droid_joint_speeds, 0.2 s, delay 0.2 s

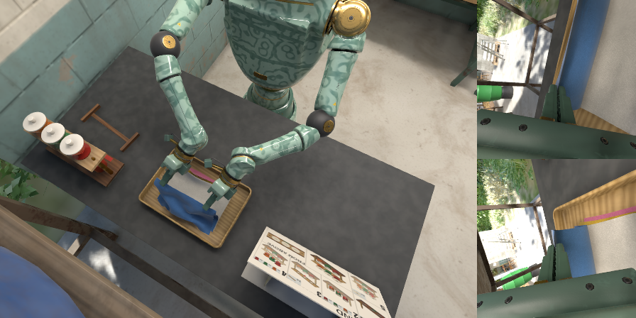R joints 94 2 -127 60 -155 69 -10, 699 -106 112, 75 -27 -60, -62 2 -78, 2. L joints 56 14 -51 68 37 -53 -38, 703 73 115, 75 -27 -60, -62 1 -78, 2. Torso joints 343. Base. Camera 835 287 1035, -33 -20 -92, -47 88 -2

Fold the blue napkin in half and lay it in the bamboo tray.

[-0.02, 0.02, -0.07, 0.21, -0.09, 0.11, 0.10, 1.00, -0.19, 0.07, 0.00, 0.21, -0.15, -0.03, 0.13, 1.00, 0.000, 0.000, 0.000, 0.00]
